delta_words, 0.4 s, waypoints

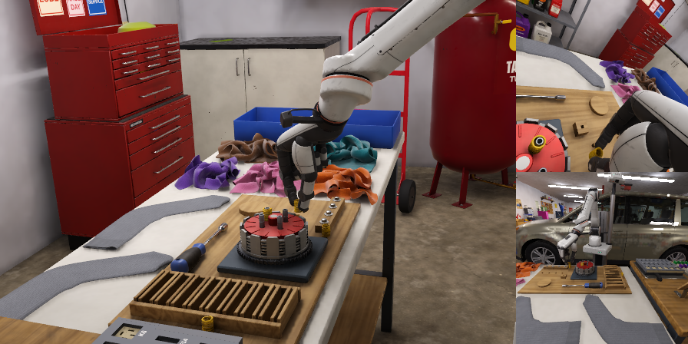R 66 413 1101, -1 100 1, -45 -1 90, 3, tips 21 50 176, 23 84 178, 9 64 90, -14 60 80, -31 59 73. Base. Camera 506, -1 30 95, 100 4 0

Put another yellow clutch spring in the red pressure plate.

R left 20 up 45 near 61 tipaway 0 close 2t501509498i501491497m500499500r500500500l501500500 B500500500
